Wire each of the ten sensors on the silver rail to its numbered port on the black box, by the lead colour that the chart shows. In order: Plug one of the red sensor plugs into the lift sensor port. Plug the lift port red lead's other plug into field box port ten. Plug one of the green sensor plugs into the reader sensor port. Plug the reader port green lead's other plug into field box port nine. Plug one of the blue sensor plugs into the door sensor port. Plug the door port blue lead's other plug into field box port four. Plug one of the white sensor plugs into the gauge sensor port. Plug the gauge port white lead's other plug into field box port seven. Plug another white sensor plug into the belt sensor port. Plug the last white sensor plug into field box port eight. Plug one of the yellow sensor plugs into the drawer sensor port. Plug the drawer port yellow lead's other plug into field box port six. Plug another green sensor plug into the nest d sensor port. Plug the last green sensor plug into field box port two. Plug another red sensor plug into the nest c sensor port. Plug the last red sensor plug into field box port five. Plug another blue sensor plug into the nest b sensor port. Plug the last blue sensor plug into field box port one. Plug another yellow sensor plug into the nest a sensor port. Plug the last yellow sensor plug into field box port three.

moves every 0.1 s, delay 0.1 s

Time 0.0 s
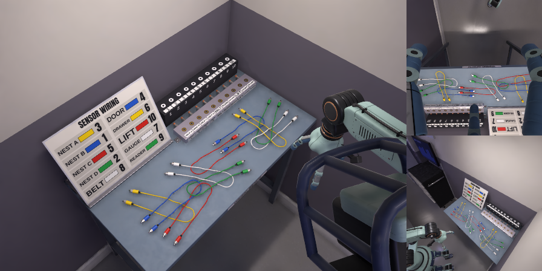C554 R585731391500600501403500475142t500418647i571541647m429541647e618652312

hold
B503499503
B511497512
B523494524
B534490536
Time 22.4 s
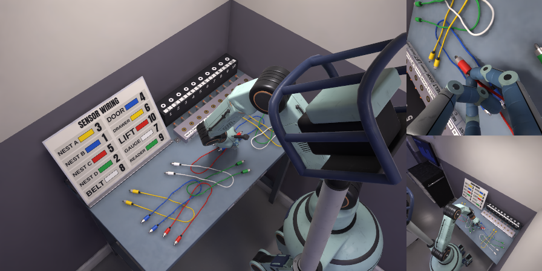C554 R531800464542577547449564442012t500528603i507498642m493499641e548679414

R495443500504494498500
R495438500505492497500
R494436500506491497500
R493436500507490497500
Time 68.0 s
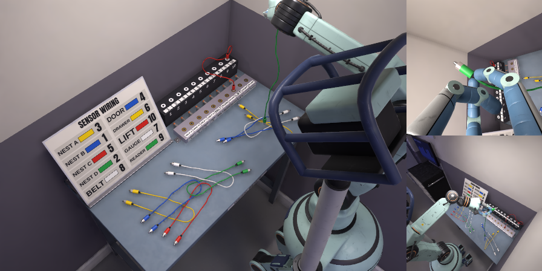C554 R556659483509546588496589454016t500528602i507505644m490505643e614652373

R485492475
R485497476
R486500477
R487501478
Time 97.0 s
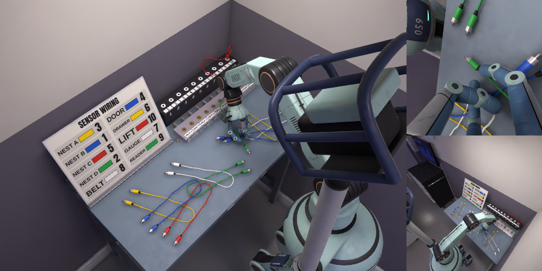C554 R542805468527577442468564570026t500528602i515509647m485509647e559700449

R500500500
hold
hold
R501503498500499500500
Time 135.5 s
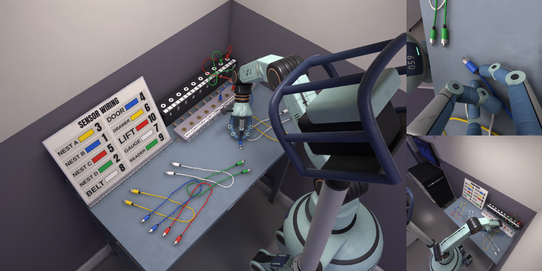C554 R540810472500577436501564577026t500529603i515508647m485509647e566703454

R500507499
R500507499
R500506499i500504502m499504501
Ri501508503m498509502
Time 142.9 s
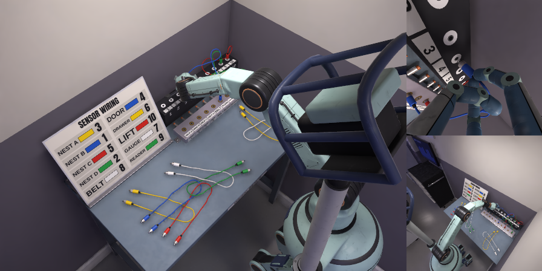C554 R480782526492562578495422562015t500528601i507503643m490505644e543696431

R500504500
R500505500
R500506499
R500507499
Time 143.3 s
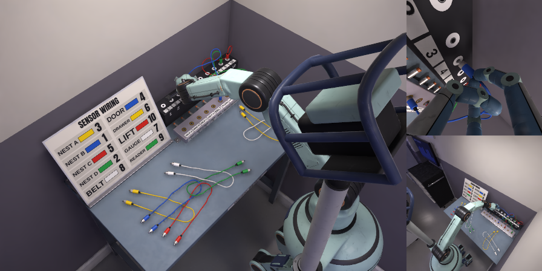C554 R480783526491561579496421561015t500528601i507504643m490505644e543697431

R500509499
R500511499
R501512499
R501513498
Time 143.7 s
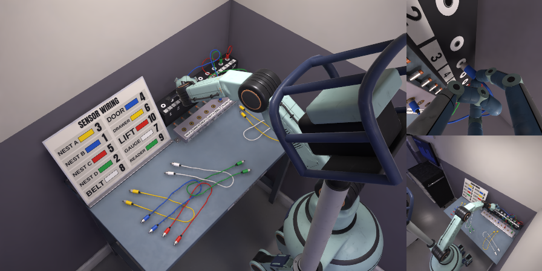C554 R480785525491560579496420560019t500528601i506508644m490510644e542698432

R501514499
R500516499i488488492m510492494
R500515500t500500501i488490492m511493494
hold
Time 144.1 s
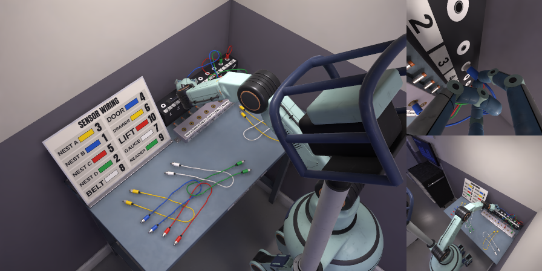C554 R480788524490560580497420560023t500528601i507512644m490513645e541699432

hold
R501509503i488487492
R501504503
R501499504
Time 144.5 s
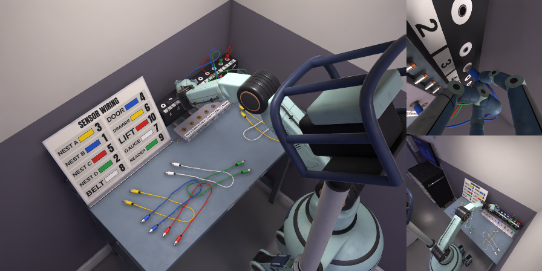C554 R480788524490559580496420559024t500528602i507514644m490515644e541699431

R500495504
R500494503t500500499m511495495
R500495502i487496493m511499495
Ri486499492
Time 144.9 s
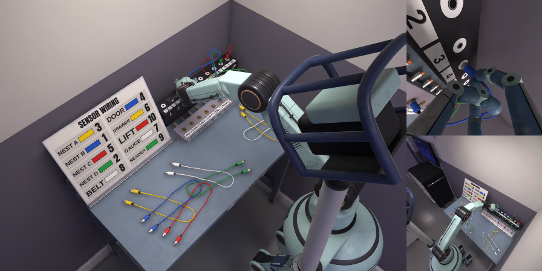C554 R480786525491561579496420561017t500528602i507506644m490507644e542698431

Rt500500501m513502495
Ri485499492m513501494
Ri485499491
Ri502502499m496503499
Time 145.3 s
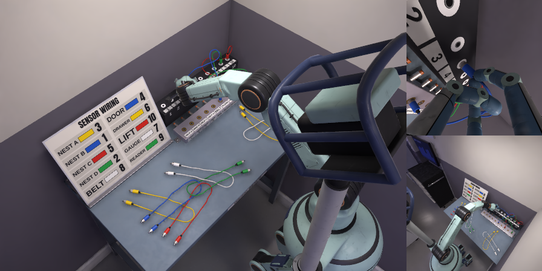C554 R480786525491561579496421561015t500528602i506504643m491506644e542698431

Rt500500499i508505500m492505499
Rt500500498i508505499
Ri509505500m491505500
Ri506503503m498501502
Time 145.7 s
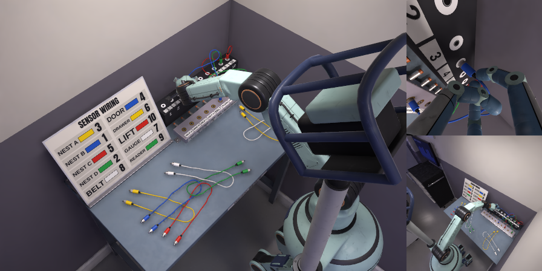C554 R480785525491561579496421561023t500528601i511507642m485509643e542697431

Rt500500501i503501504m501499503
Ri499499503m504497502
Rt500500502i499498502m503498502
hold
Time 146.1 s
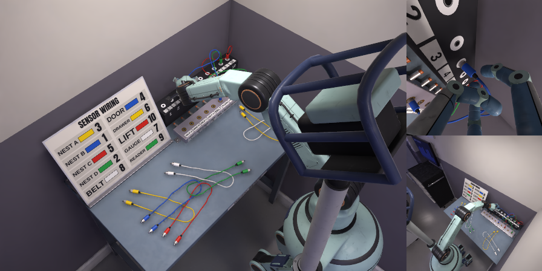C554 R480785525491561579496421561028t500528601i516510645m483510645e542697431

hold
hold
R502495488
R504489475499499499500
R510486468496493493500
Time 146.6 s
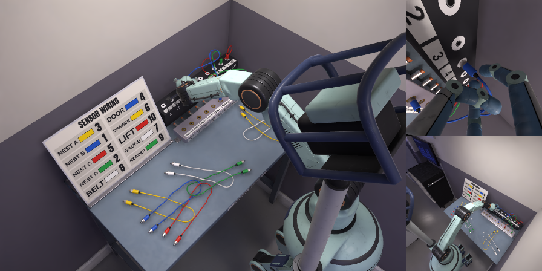C554 R481785523491561579496421561026t500528602i516508646m485509647e543696430

R518487469492487485500
R527491475489484481500
R535496482488482480500
R540499487487481480500
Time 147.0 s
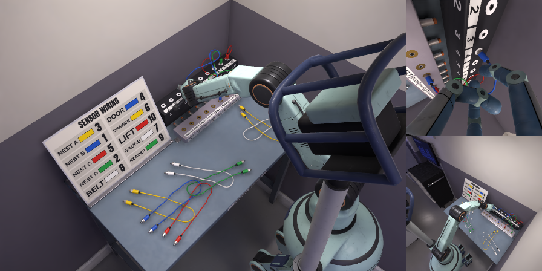C554 R488779510490570571472430565026t500528602i516508646m485509647e550683424

R543500489487482479500
R545502491488482479500
R546504493488482479500
R547506495487482479500
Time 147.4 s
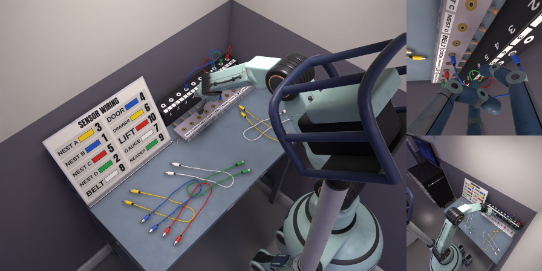C554 R507780505496583556435455562026t500528602i516508646m485509647e560675423

R549507496487482479500
R550507498487481479500
R549508498488481479500
R550510499488482479500
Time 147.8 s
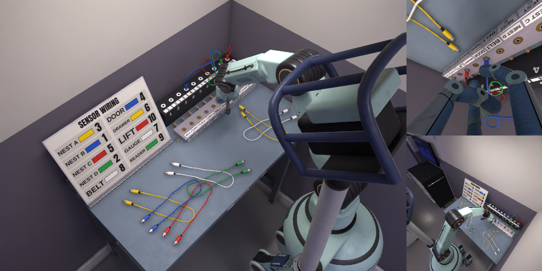C554 R528783503510590542411489544026t500528602i516508646m485509647e566672424

R550511500488482479500
R550513501488482479500
R548513502488482480500
R548515502489482479500
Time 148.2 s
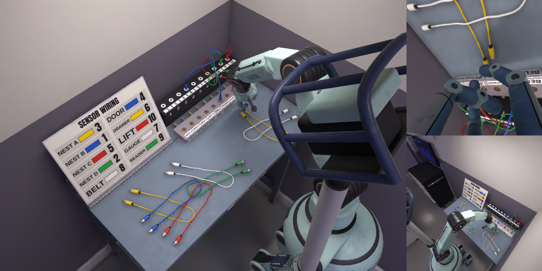C554 R551788503528591532404524517026t500528602i516508646m485509647e569673429

R548517503489482479500
R545519505489482479500
R541521506489482480500
R533522507491485483500
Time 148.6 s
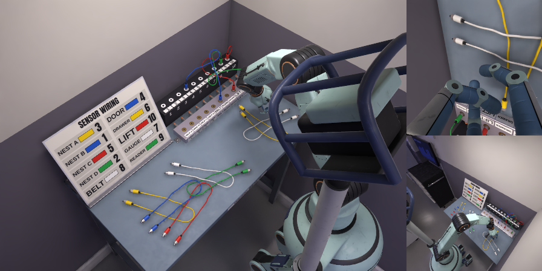C554 R572795504547584527416552485026t500528602i516508646m485509647e570678436

R524521507494489488500
R516517506497494494500
R510513504
R505508502501500499500
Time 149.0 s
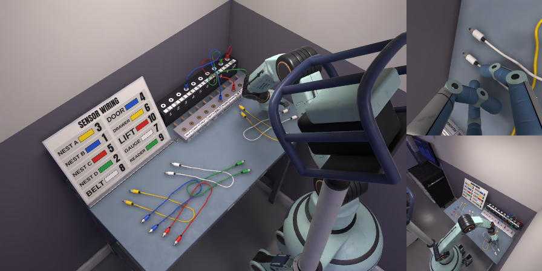C554 R584803507557577528431564466026t500528602i516508646m485509647e569685443

hold
hold
hold
R503503501500498500500
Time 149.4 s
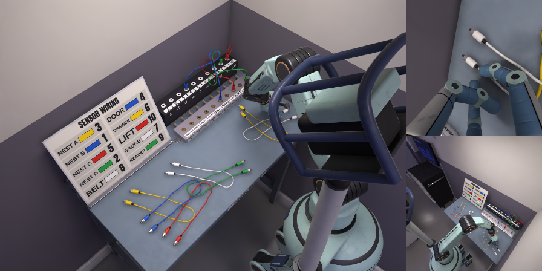C554 R585805508558576528431564466026t500528602i516508646m485509647e569686444

R505506502500495500500
R506508502500494501500
R507508502500495501500
R507508503
